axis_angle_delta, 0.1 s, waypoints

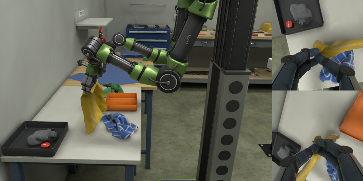R 561 -158 246, 31 0 -95, -83 -49 -27, 0, tips 0 -5 145, 12 4 146, -12 5 147. L 562 76 247, 31 -1 -95, -33 -94 -10, 0, tips 0 3 143, 12 -5 146, -12 -3 147. Base. Camera 330 1184 686, 0 -93 -37, -100 -1 1

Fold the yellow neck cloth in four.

right position: 0.0 0.0 0.0; rotation: 0.46 -0.17 -0.87 0.2; gripper: 0.0; thumb: 0.0 1.9 -1.1; index: 0.0 -1.6 -0.8; middle: 0.0 -1.7 -0.9
left position: 0.0 0.0 0.0; rotation: -0.13 -0.21 0.97 0.7; thumb: 0.0 -1.6 -0.9; index: 0.0 1.4 -0.7; middle: 0.0 1.6 -0.8
base: 0.0 0.0 0.0
